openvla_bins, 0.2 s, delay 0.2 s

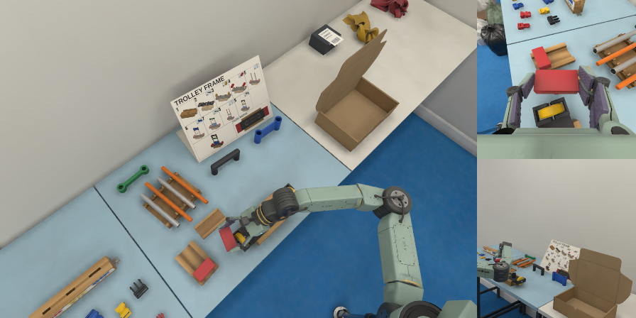R -31 269 1003, -72 56 42, -40 -82 40, 75. Base. Camera 1142, 3 -46 -89

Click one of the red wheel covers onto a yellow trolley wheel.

138 126 128 129 120 114 133 128 128 128
